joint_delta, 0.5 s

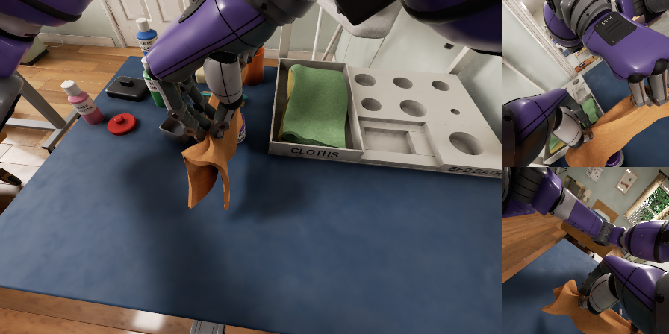R joints 126 23 -66 120 96 -74 8, 366 82 172, 0 0 -100, 0 100 0, 1, tips 15 38 124, 21 56 126, 4 54 125, -12 49 122. L joints 111 36 -45 99 102 -94 -28, 499 81 174, 0 0 -100, 0 100 0, 3, tips 16 -38 123, 21 -56 125, 4 -56 125, -13 -51 122. Torso joints 265. Base. Head 8 56. Camera 198 9 354, 55 8 -83, 14 -99 0

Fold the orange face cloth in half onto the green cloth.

R501497499499499500502499t501514495i499490496m500497499r500500500 L499502501502501500499497t500489496i499509497m500502499r500500500 B531431499 E500499
